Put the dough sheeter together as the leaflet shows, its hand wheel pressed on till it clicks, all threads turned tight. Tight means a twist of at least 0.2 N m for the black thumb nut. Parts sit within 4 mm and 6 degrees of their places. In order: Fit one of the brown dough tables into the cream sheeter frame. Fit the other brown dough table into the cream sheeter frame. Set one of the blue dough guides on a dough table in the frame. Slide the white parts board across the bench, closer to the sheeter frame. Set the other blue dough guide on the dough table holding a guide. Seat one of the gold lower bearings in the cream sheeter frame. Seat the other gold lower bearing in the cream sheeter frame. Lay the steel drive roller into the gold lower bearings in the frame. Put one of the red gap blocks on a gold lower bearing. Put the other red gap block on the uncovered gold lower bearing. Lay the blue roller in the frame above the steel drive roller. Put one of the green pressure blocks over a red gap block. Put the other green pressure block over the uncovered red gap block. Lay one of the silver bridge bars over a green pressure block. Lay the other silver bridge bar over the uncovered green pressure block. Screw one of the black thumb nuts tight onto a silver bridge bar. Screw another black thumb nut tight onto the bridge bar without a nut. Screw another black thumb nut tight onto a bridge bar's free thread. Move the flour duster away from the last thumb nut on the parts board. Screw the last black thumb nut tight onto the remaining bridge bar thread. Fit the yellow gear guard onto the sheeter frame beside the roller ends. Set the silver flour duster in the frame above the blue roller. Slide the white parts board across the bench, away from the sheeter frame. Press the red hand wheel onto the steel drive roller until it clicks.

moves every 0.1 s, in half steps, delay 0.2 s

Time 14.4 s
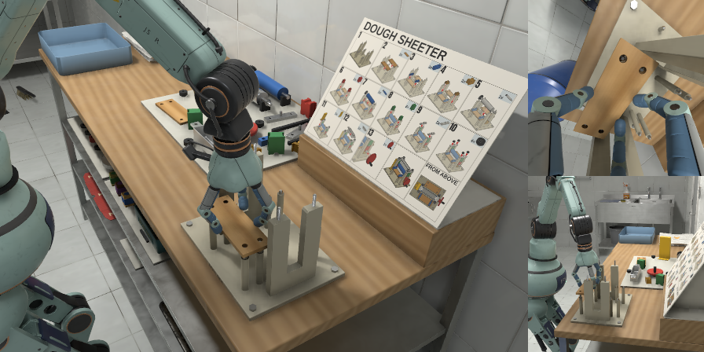C534 R494637415507600506585490552058t500456646i525522645m475523645e421528439

R500510500
R500510500
R500512500
R500512500
R500508500
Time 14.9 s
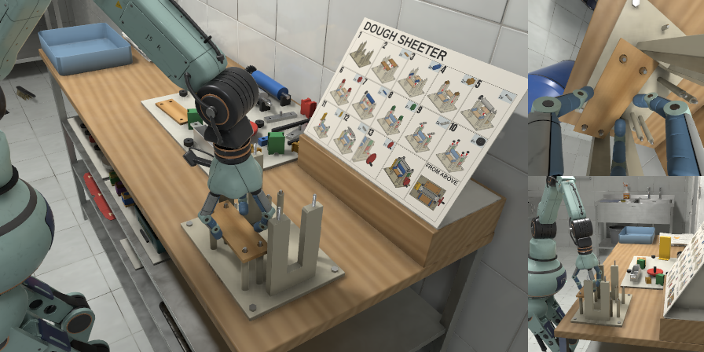C534 R494640415507600506585490552058t500456646i525522645m475523645e422530439

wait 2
R500502500t500510499i498495499m503495499
Rt500499500i500500501m500499500
Rt500498500i502501500m498501500
Rt500496500i504502500m496502500
Rt500490500i515506501m485506501
Rt500488500i518505501m478508501
